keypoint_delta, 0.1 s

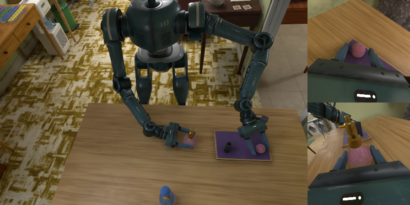R 79 915 446, 95 20 -23, -23 0 -97, 66. L 374 915 385, 30 57 -77, -93 -1 -37, 60. Base. Camera 956, -9 80 60, 99 11 0

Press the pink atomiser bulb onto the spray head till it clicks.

R500501500497500491502500510 L499501500 B500500500
